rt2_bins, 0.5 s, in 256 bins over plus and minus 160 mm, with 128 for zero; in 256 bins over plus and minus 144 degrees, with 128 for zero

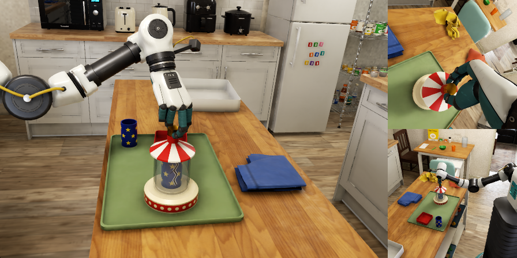R 521 -486 204, 2 17 -99, -9 -98 -17, 22, tips 16 28 124, 24 63 126, 6 66 125, -10 40 61, -21 39 55. Base. Camera 83 -1068 535, 59 69 -41, 77 -63 6

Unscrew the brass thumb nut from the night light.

0 128 127 128 128 128 169 239 129 132 127 127 126 127 128 126 127 128 128 126 128 129 125 128 128 128
